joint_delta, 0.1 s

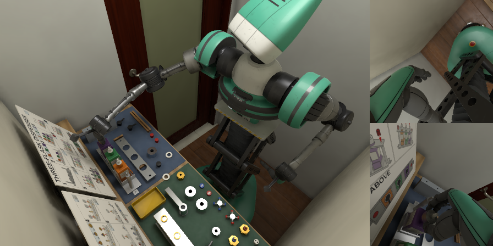R joints 62 37 -54 66 28 -113 114, 551 -391 1001, 0 0 -100, -20 -98 0, 23, tips 15 28 124, 24 66 125, 6 66 125, -10 42 57, -22 41 51. L joints -57 16 9 135 -149 103 -89, 26 209 834, -37 -74 -56, 25 -66 71, 96, tips 15 12 123, 21 -106 124, 4 -106 125, -13 -107 122, -28 -104 102. Torso joints 369. Base. Camera 716 332 1846, -45 -47 -76, -72 70 0

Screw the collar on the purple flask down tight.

R505495499486506491510501t499499500i500501500m500501500r501500500l501499501 L498500499500499498500500 B500500500
